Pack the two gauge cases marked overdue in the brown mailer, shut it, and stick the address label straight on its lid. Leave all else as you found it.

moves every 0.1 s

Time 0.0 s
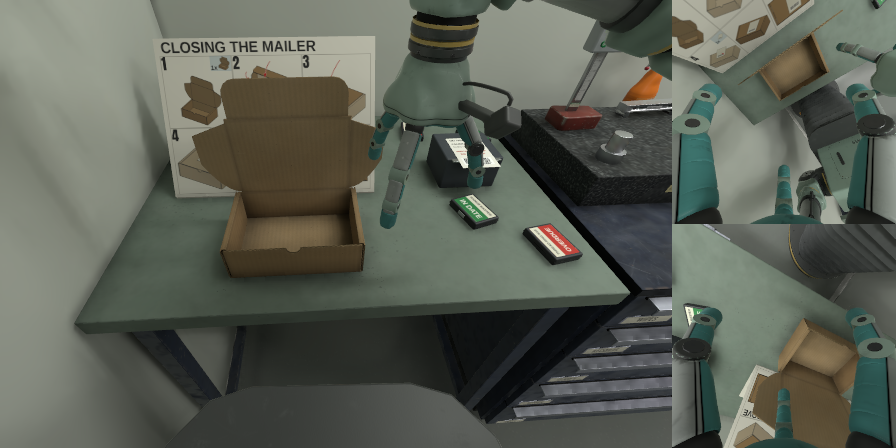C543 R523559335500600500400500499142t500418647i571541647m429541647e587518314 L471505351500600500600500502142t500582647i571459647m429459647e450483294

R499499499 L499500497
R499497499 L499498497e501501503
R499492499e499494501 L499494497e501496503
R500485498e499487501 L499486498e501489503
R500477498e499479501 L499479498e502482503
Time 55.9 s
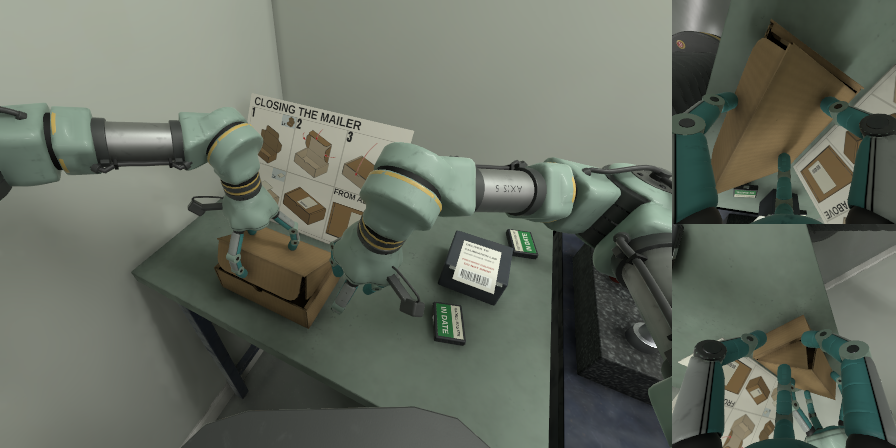C543 R504604326479596516402480494046t500469647i527516646m473516646e585560321 L463614356504600507445496584100t500554647i556468646m452473647e403539315

L500508498506500497500t500499500i498501501m504502500
L499507497506500497500i498501501
L499506496505500498500t500505500i498501501m500499500
L498506496t500507500m498498500
L498505496500500500500t500509500m494496500
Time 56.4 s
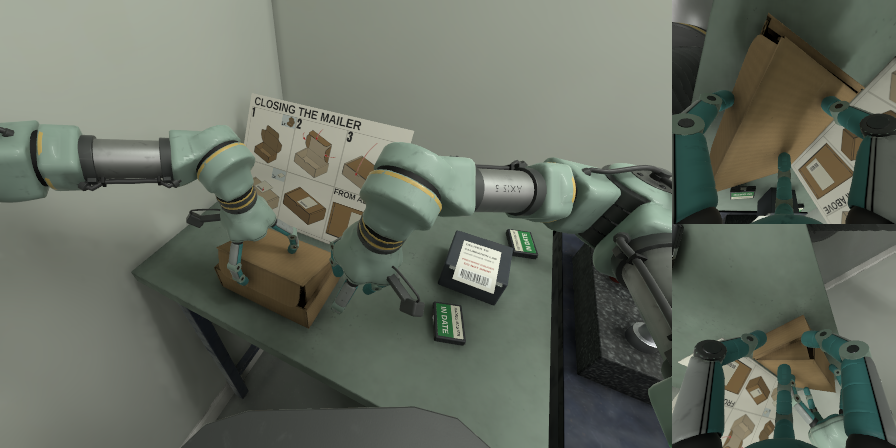C543 R504604326479596516402480494046t500469647i527516646m473516646e585560321 L462617356508599515445492583104t500557647i559466646m452473646e398541313

L498505496497500502500t500508499i497502500m492495500
L499504496495500503500t500506500m493494501
L500504495494500504500i496503500m495494500
L500503495493500504500t500502500m497495500
L499503496492500504500t500501500i495503501m499496500
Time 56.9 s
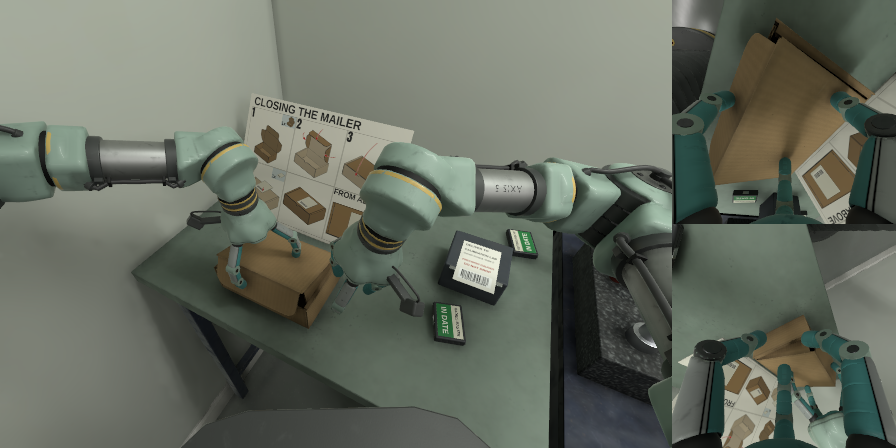C543 R504604326479596516402480494046t500469647i527516646m473516646e585560321 L462619355505599509445495584117t500566647i558467646m442468646e400542314

L498503496492500504500
L498504496492500505500m501497500
L499506496491500505500t500499500m502498500
L499508496491500505500i499500500
L499510496491500504500i501499500m504499501
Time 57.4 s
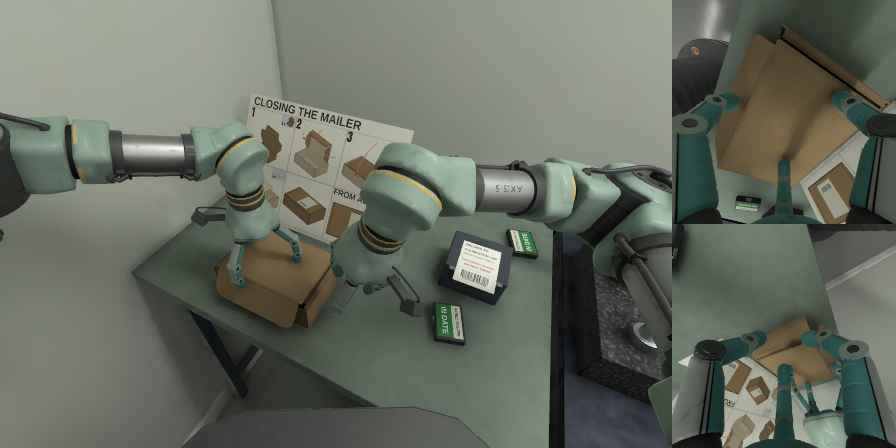C543 R504604326479596516402480494046t500469647i527516646m473516646e585560321 L461620354499600498445501584116t500567646i554469647m440466646e406541317

Lt500498501i502499500m505500501
L499506496t500497501
L499496495497500502500m506501501
L498485496t500494501i497502500m507502501
L499476497t500487501i490505500m513507501
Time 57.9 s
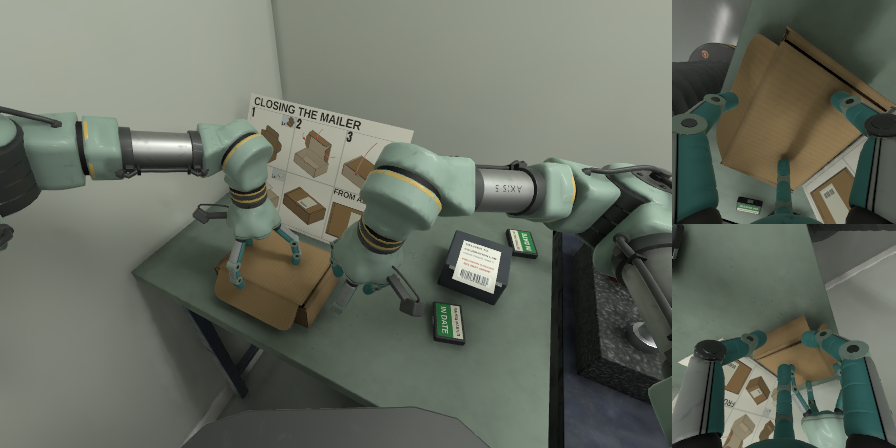C543 R504604326479596516402480494046t500469647i527516646m473516646e584560321 L461620353497600494445504583116t500566647i556468647m442466646e408540318

L500473498t500489500
L501480497i490505500m510507500
Li490506500m510506500
L500495499t500497500i490506500m510506500
Lt500495500i490506500m510506500
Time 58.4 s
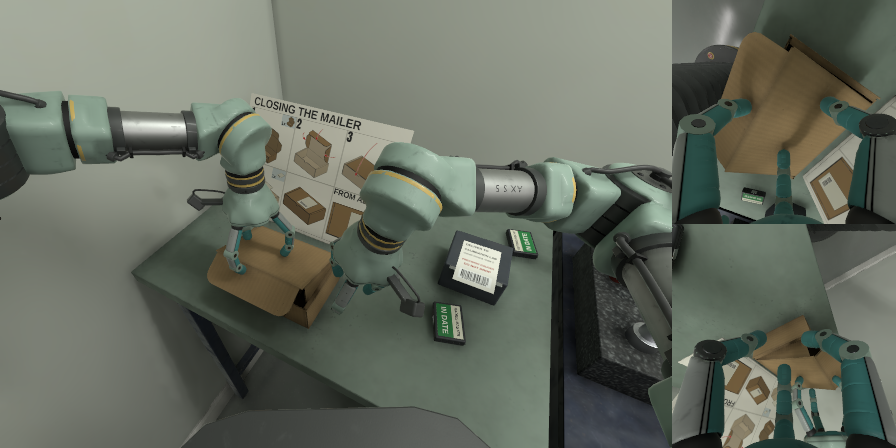C543 R504604326479596516402480494046t500469647i527516646m473516646e584560321 L461612353496600492445504583084t500553647i541476647m459476647e408536317

Lt500492500i501500500m510506500
Lt500490500m510506500
Lt500488500m511506500
Lt500488500m511507500
R500499498 Lt500488500m510506500
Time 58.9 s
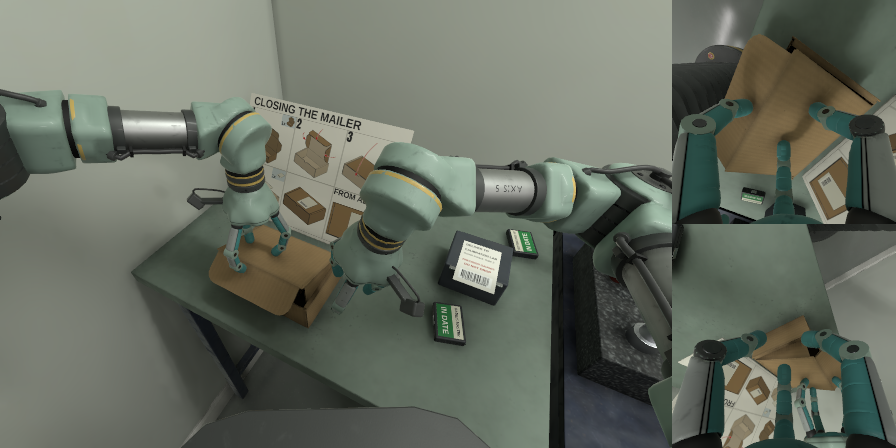C543 R504604326479596516402480494046t500469647i527516646m473516646e585560321 L461612353496600492445504583062t500539647i542476647m474484647e408536317

Lt500487500m505503500
Lt500493499i499501499m502501499
Lt500490496i483509497m514508494
Lt500480491i467519490m527516484
Lt500497501i500500501m499500501
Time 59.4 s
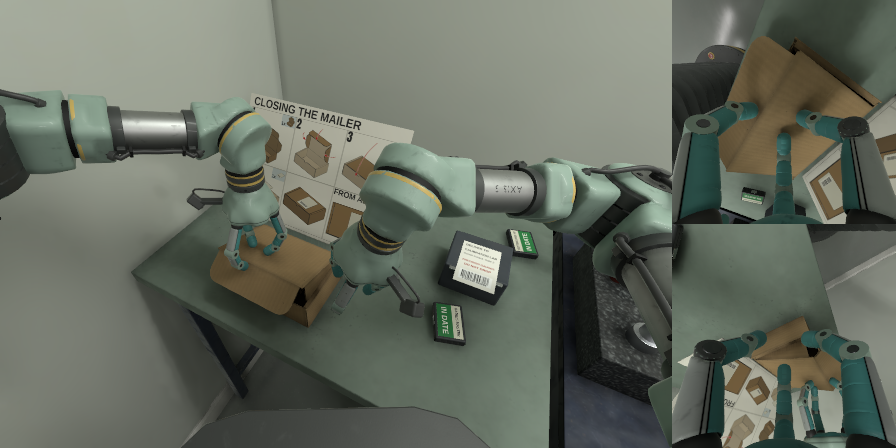C543 R504604326479596516402480494046t500469647i527516646m473516646e585560321 L461612353496600492445505583029t500521643i531483645m490494642e408536317

Lt500504503i503498501m493496504
L500498498t500508504i504498502m492495506
L499492493503501498500t500516504i506497502m487492505
L497484489506502497500t500538505i522487503m466480506
L497478485509502496500t500550502i535479501m450471502
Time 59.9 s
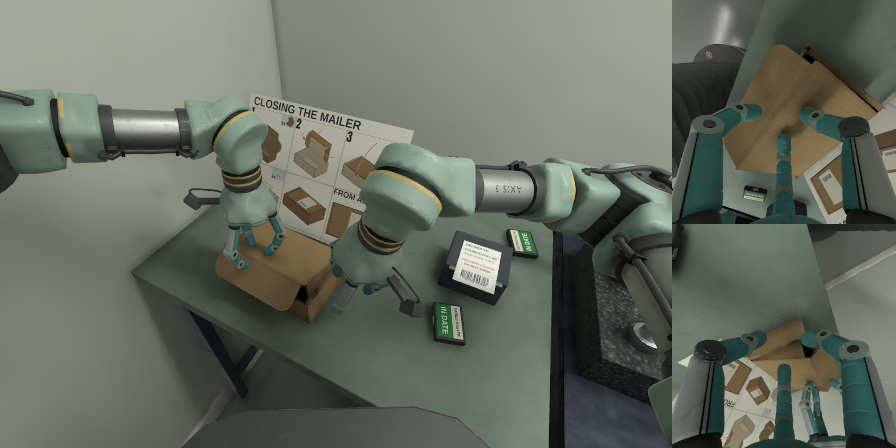C543 R504604326479596516402480494046t500469647i527516646m473516646e584560321 L460611352497600494446504584042t500529647i532482647m482489647e405535315

L497476484510502495500t500543498i531482499m457475498
L498478484510501494500t500523496m474485495
L500480485510501494500t500509497e479490484
L500486490507500496500e488494490
hold
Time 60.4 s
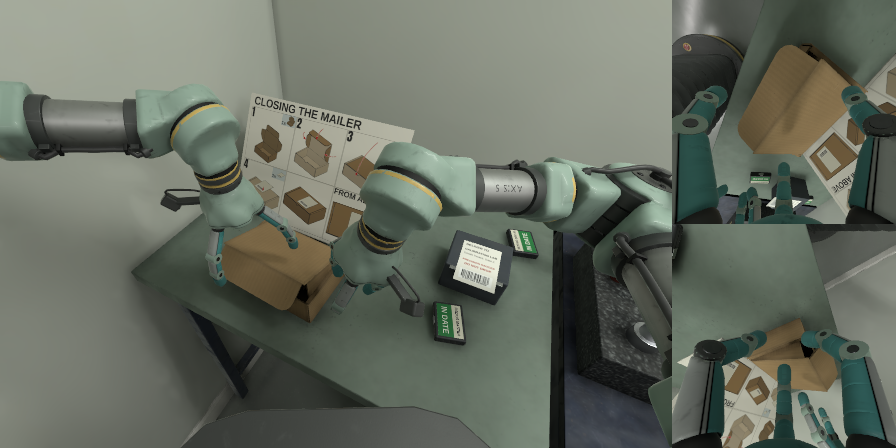C543 R504604326479596516402480494046t500469647i527516646m473516646e585560321 L460601346506599510448495585139t500578647i567462647m433461647e395529309

hold
hold
hold
R501500505499499500500t500496500i504502500m496502500 L509506495505502498500t500503501i504498500m497498500
R502502513498497499500t500487500i512506500m489506500 L517513492509503495500m496498500
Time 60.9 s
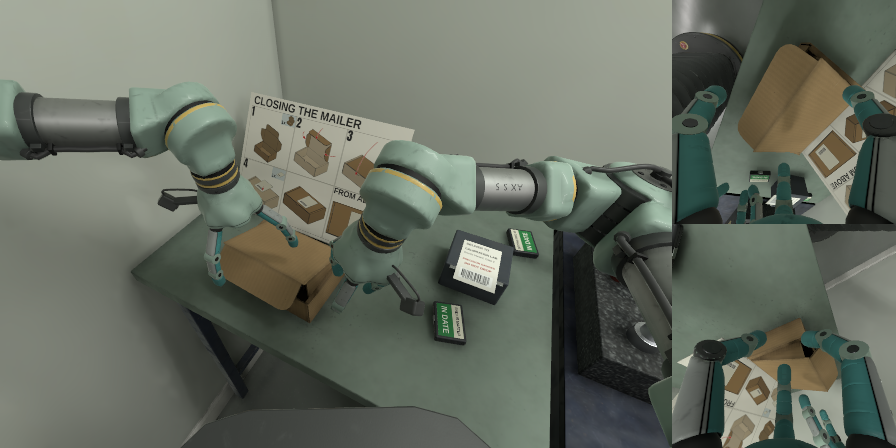C543 R504604326479596516402480494047t500468647i527516646m473516646e585560321 L460601346506599512447493585141t500579646i568461647m432461647e395530308

R503505527495494499500t500479500i518510500m482510500 L522519490512504493500t500503500
R503508539493491499500t500475500i523513500m478513500 L522520491512503493500i501499500
R504511548490490499500t500473500i524514500m476514500 L518521494512502493500
R504513552490489499500t500480500i519511500m481511500 L514521497510502494500
R503517553489488499500 L509522500509501494500
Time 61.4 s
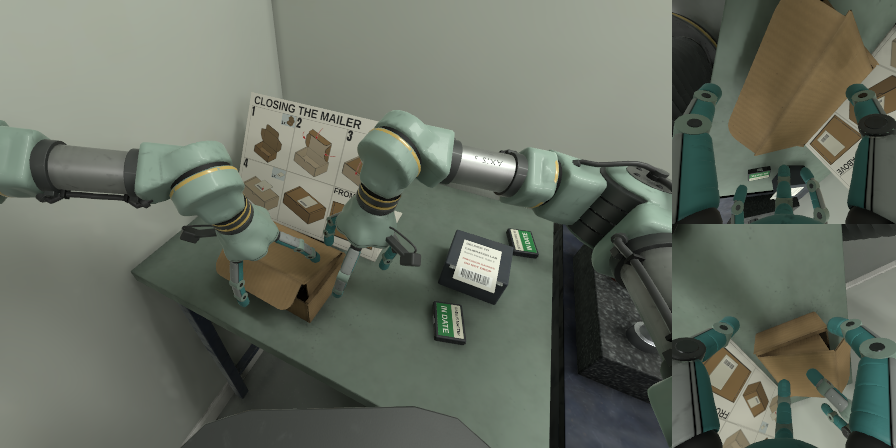C543 R505607340480598504403480485109t500437647i554531647m447531647e584560322 L469609344516595527450484585142t500582647i571459647m429459647e393539309

R503522550490488499500 L505521502508501495500
R503527539492490499500 L502514501
R503530527495493499500 L501506500503500498500
R502531514
R501529504499499500500
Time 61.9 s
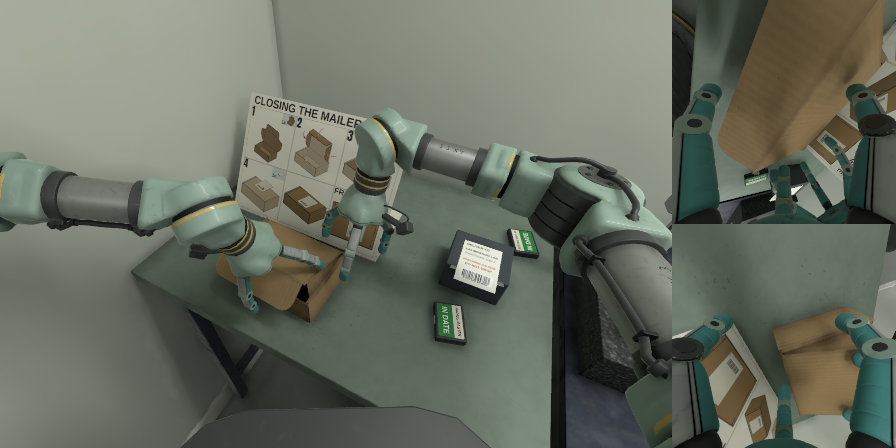C543 R507620358482598487406479473125t500429647i561535647m439536647e574563324 L471616345522591535450480584142t500582646i571459647m429459647e392545309

R499523497
R498515494
R498507494
hold
hold
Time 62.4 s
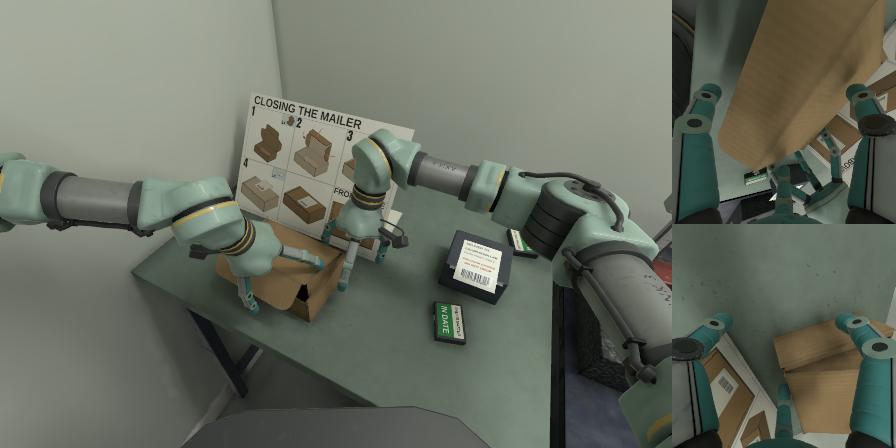C543 R506627357482597487406479474125t500429647i561535647m438535647e574567323 L471616345522591535450480584142t500582646i571459647m429459647e392545309

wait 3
Rm501500500
R501499498
Rm501500500
Rm501500499
hold
hold
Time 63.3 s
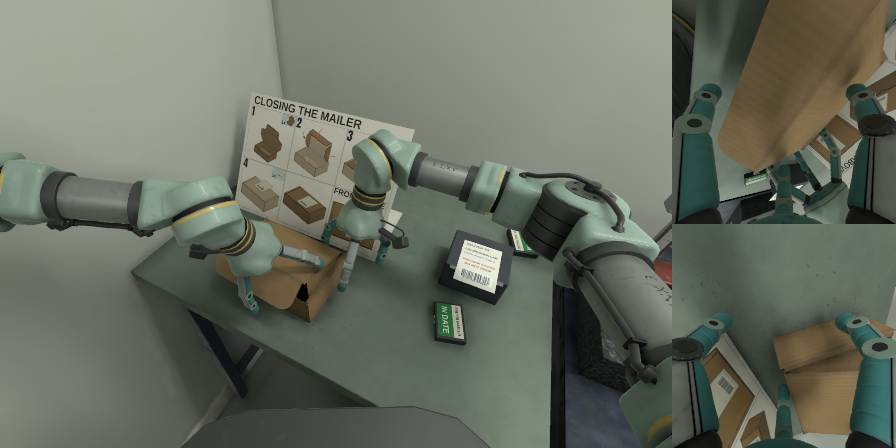C543 R506627357482597487406479474125t500429647i561535647m439535646e574567323 L471616345522591535450480584142t500582646i571459647m429459647e392545309

Rm501501500 L503496502
L504494506500500501500
L505490508497500503500
Rm502501501 L505488508494500505500
L506488508491500506500e521483511
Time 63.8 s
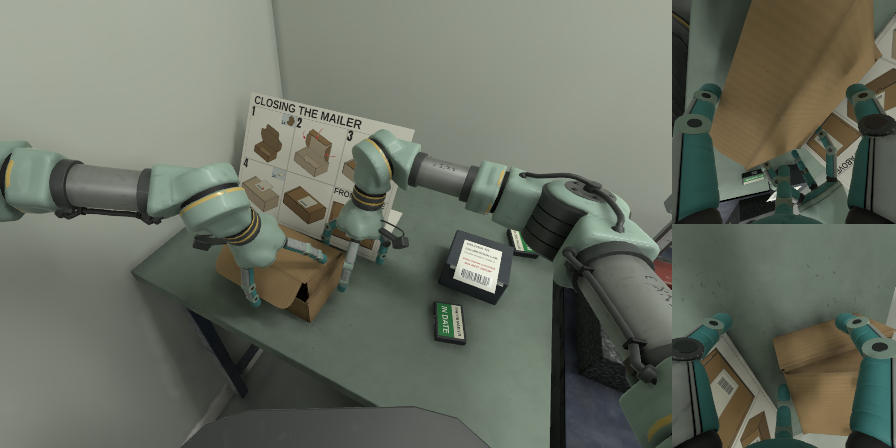C543 R506627357482597487406479474125t500429647i561535647m439535646e574567323 L472613347519593532450481585142t500582646i571459647m429459647e395542311

L507491509490500506500e524485512
L508495510491500505500e525488512
L509497511492500504500t500497500m503501500e525494512
L509500511494500503500t500495502i493504503m506503503
L508502511t500493502i490506504m508505503
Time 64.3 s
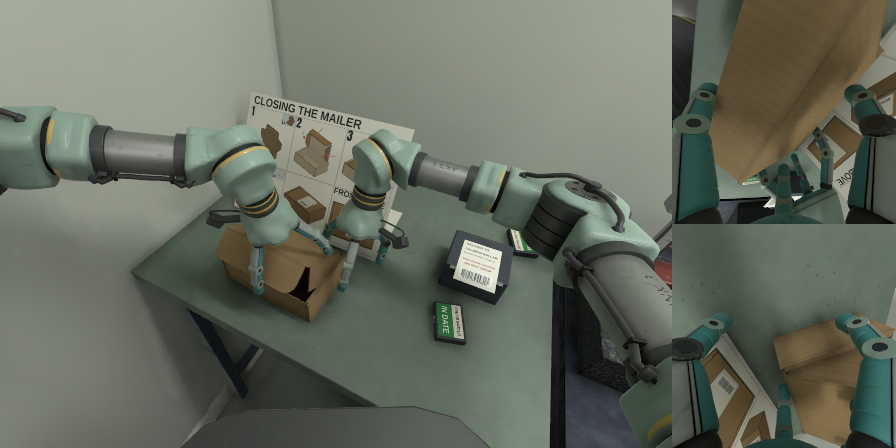C543 R506627357482597487406479474125t500429647i561535647m439535647e574567323 L475612352512597519452489587142t500579647i572459646m431460647e404537315

L506504509499500501500t500494502i489506504m507504503
L505504507i492504502
L504500505i493503502m504502501
L503495503t500497501i493504502m504502501
L502494501t500496501i492504502m505503501
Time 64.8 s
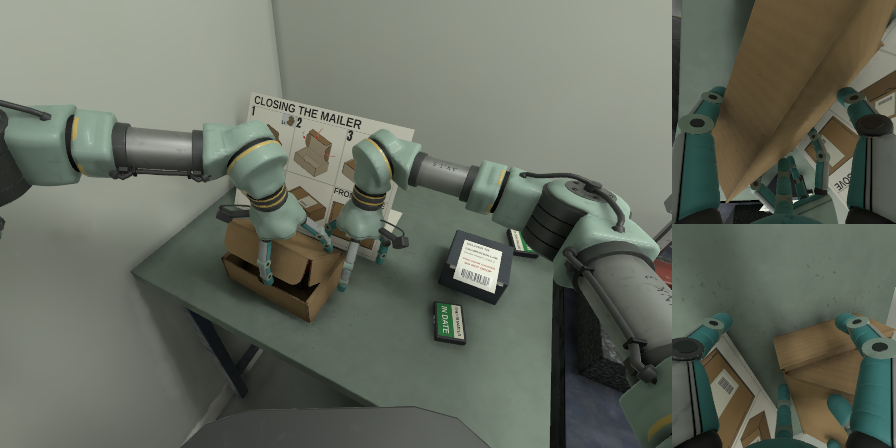C543 R506627357482597487406479474125t500429647i561535647m439535647e574567323 L477613355511598518452490587129t500573649i564463649m439465650e408538317

L501496499502500499500t500495500i491505501m506504500
L500499497t500494500i490505501m507504500
L499500496503500499500t500494500i489506501m508504500
L499500497502500499500t500493500i488506501m509505500
Lt500492499i487507500m511505499
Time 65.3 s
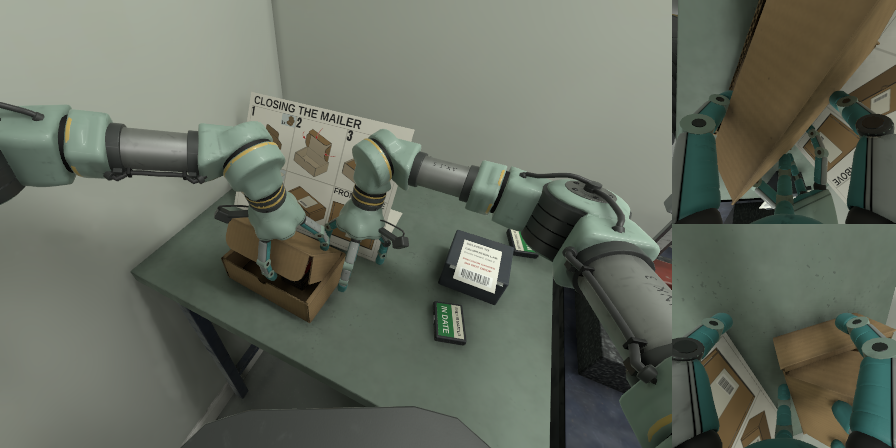C543 R506627357482597487406479474125t500429647i561535647m439535647e574567323 L477612355512597520452488587112t500565650i556468650m445470650e406538316

Lt500491499i487507499m513506499
Lt500489499i486508499m515506499
Lt500487499i484508498m518507498
Lt500485498i484509497m519507497
Li487507497m516505497
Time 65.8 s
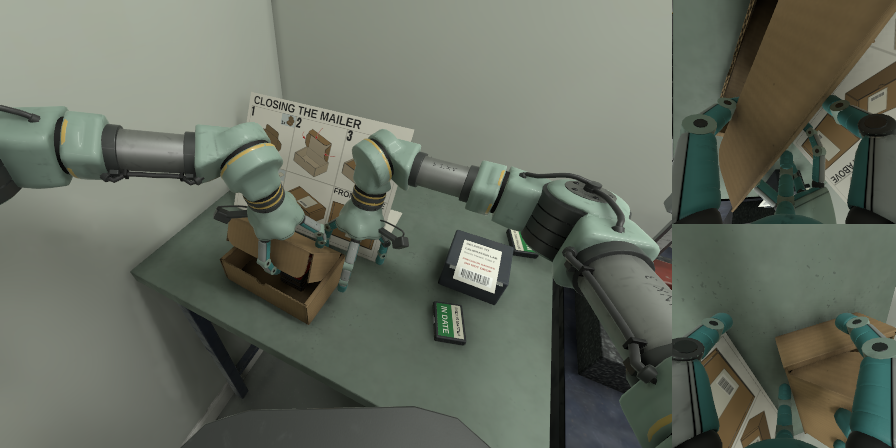C543 R506627357482597487406479474125t500429647i561535647m440536647e574567323 L477612355513597522452487586089t500555648i544475648m453477648e405538316

Rm499499500 Lt500492499i494504498m510501498
Lt500498500i500500499m503498500
Lt500501500i502499500m501497500
Lt500502500i503498500m499496500
L499500497t500506501i503498501m498495501
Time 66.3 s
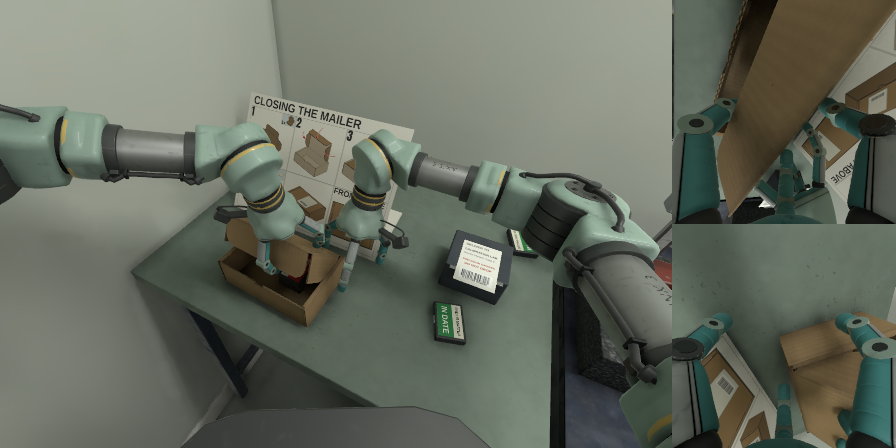C543 R506627357482597487406479474125t500429647i561535647m439535647e574567323 L477612355513597522452487586086t500552647i545474647m456479647e406538316

L498497495t500506500i506497500m494492500
L496494492t500515500i513493500m486488500
L494491490t500517499i517490499m482485498
L494490489t500518498i516490499m483487498
L494488489t500509499i511493498m491494498
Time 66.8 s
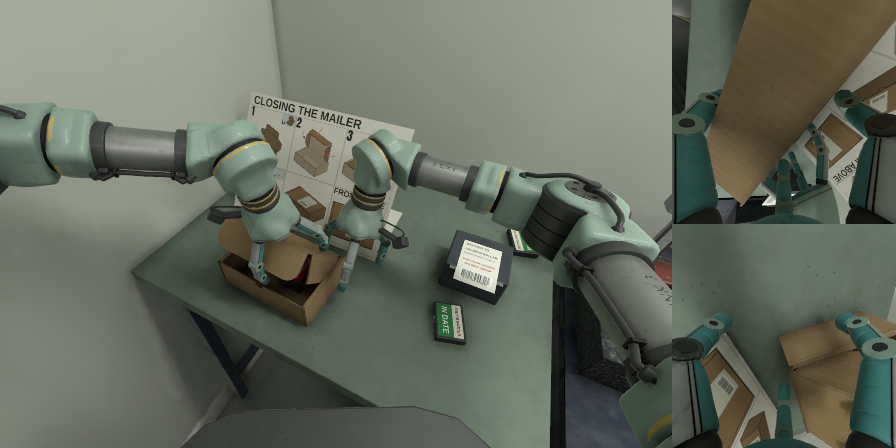C543 R506627357482597487406479474125t500429647i561535647m439535647e574567323 L475610352513597521452488587129t500572646i563464646m437463646e404536315

L495488489t500499500i501499500m502502500
L494485489t500495501i496503501
L494482488t500494501i497502501m503502501
L494478488t500494500i495503500m505503500
L495475490498500501500t500497500i495503500m505503500
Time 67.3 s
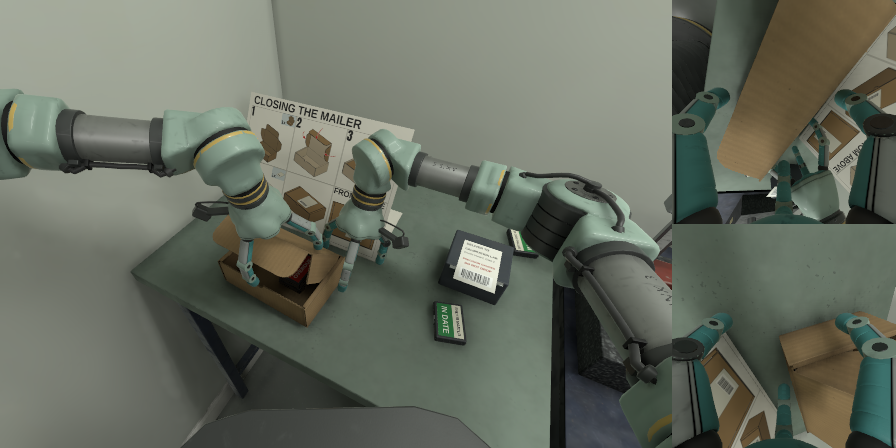C543 R506627357482597487406479474125t500429647i561535647m439535647e574567323 L472603348513597521451488587126t500569647i563463647m439465646e400532312

L497476493t500493500i490506500
L500478497497500502500t500497500i495503500m505503500
L501485499t500499500i495503500
L502491500t500501500
Lt500499500
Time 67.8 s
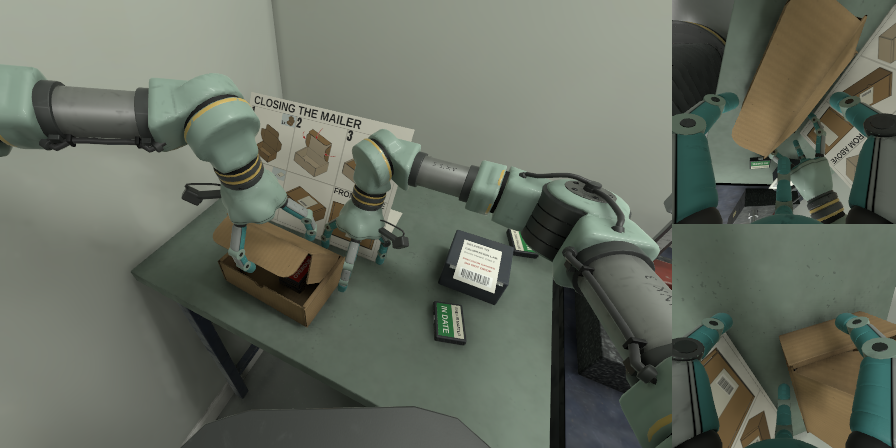C543 R506627357482597487406479474125t500429647i561535647m439535647e574567323 L471596346511598518452489587111t500565647i555469646m446469646e400527311

Lt500501500i498501500m501501500
Lt500497500i494504501m506504501
Lt500499500i499501500m502501500
R500499498 L501497499498500501500t500495500i498501500m503501500
R499499497 L502495501495500503500t500495500i499500500
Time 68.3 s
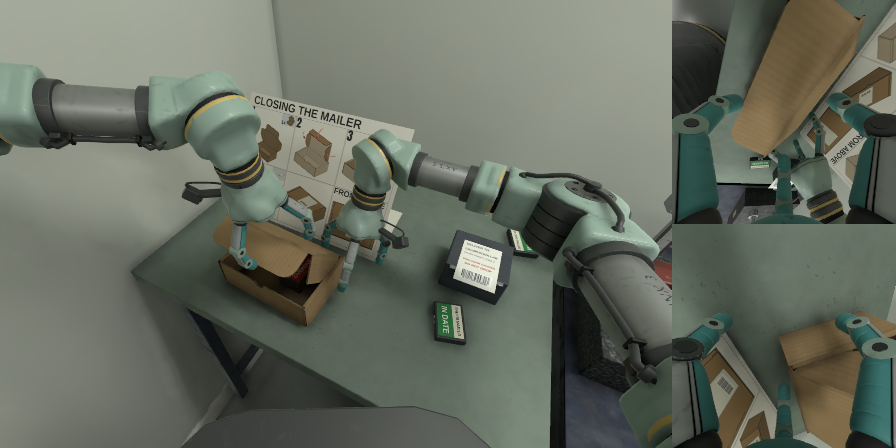C543 R506627357482597487406479474125t500429647i561535647m439535647e574567323 L471596346511598518452489587105t500563647i551471647m449471647e401527311

R499499496 L504496505492500505500t500499500m502501500
R499499495 L507499509491500506500t500497500i493504500m506504500
R499499495 L508506510491500506500t500499500i499500500m499500500
R498499495 L506512507491500505500t500496500i495503500m504502500
L503517504494500504500t500499500i503498500m497498500
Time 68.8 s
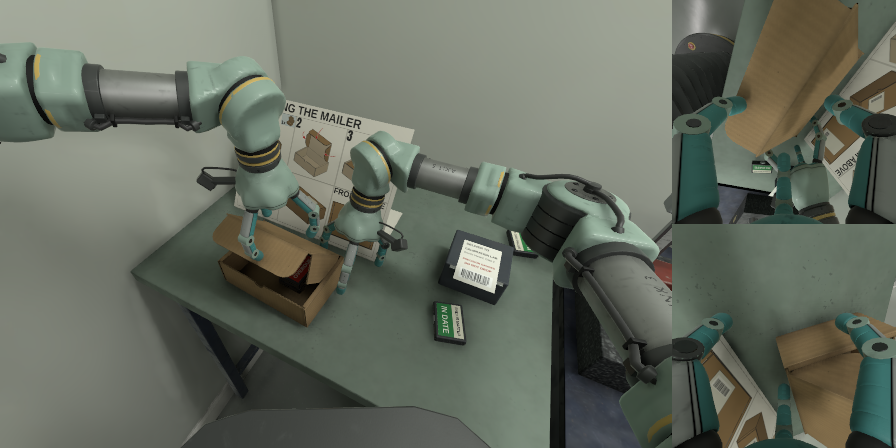C543 R505627356482597487406479474125t500429647i561535647m439535647e574567323 L473597350503600504452497588097t500558647i548472647m452472647e410526315

L502518502497500502500
L501520502t500501500
R500498498 L502521502501500499500i502499500
L502521503503500498500
L503519503504500497500i500501500
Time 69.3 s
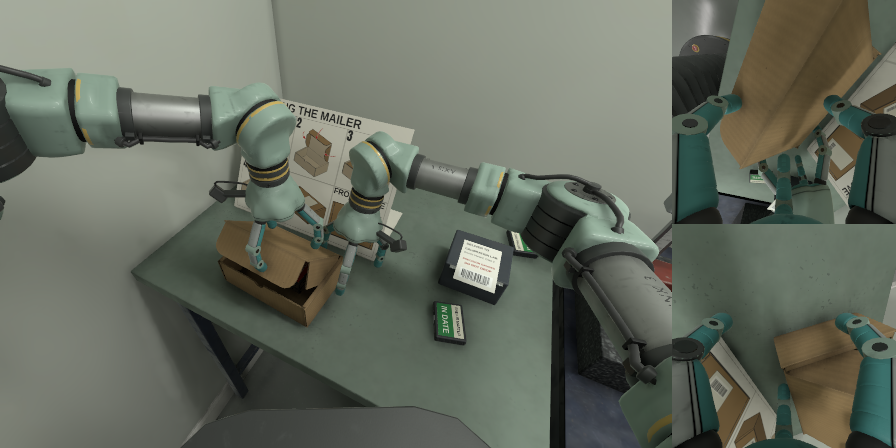C543 R505627355482597487406479474125t500429647i561535647m439535647e574568323 L474606351502600502452499588102t500558647i552469646m450471646e412531318

L503515504505500497500i498502500
L503512504506500497500
L503509503505500497500i496503500
L502507501504500498500i495504501
L501505500503500498500i494504501
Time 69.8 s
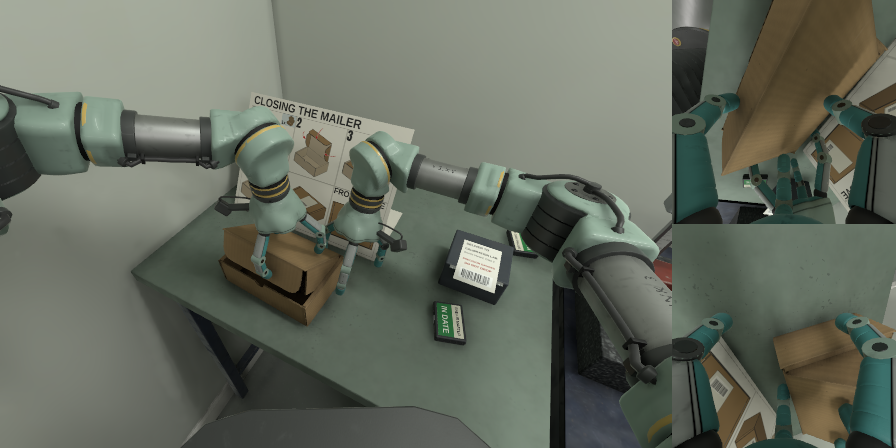C543 R505627356482597487406479474125t500429647i561535647m439535647e574568323 L475611353505600508452495588103t500558647i554469646m450471646e411536318

L500502500502500499500i493504501
Rm501501500
Li493504501
Rm501502500 L501499499i493504501
hold
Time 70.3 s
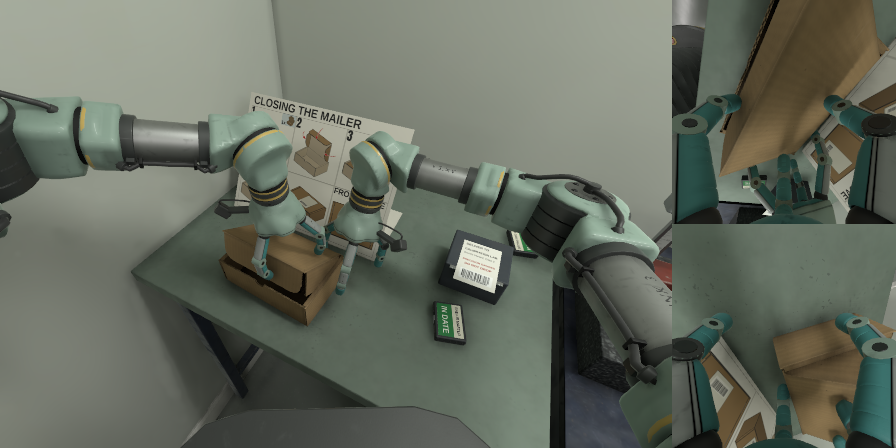C543 R505627356482597487406479474125t500429647i561535647m438535647e574568323 L475612353506599510452494588101t500558647i552470646m450471646e410536318

Li493504501
Li493504500
hold
Rm502502500 Li493504500
hold
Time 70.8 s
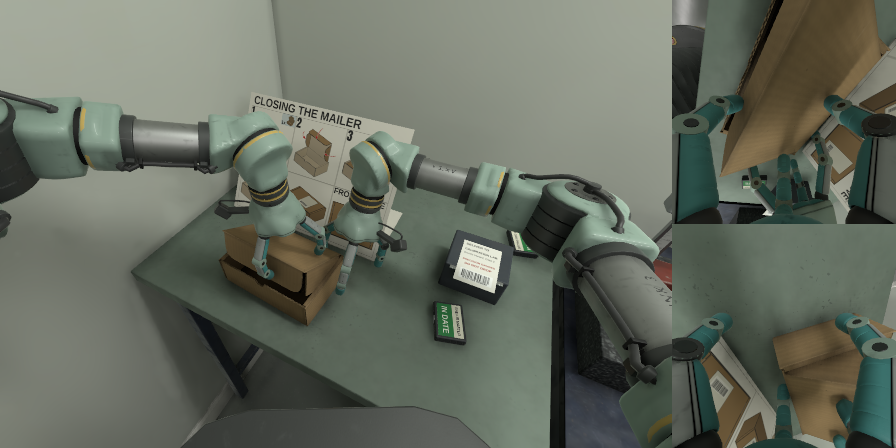C543 R505627356482597487406479474125t500429647i561535647m438535647e574568323 L475612353506599510452494588100t500558647i550471646m450471646e410537318

hold
R500499498500499500500 L500504498502500499500t500498500i495502500m502502500
Rm502503500 L499508496t500495500i498501500m504503500
L498510495502500499500i499500500m505503500
L498508495502500499500m504502500
